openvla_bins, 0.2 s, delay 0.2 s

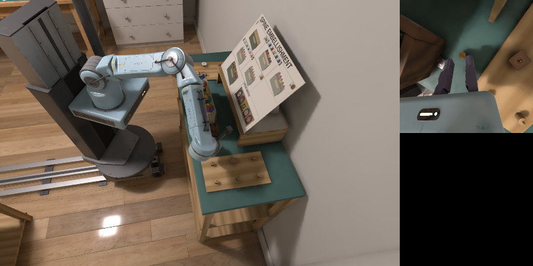R 82 52 966, 38 2 93, 77 55 -32, 24. Base. Camera 1670, 4 -55 -83

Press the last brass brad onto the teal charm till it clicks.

128 129 135 128 128 128 85 128 128 128
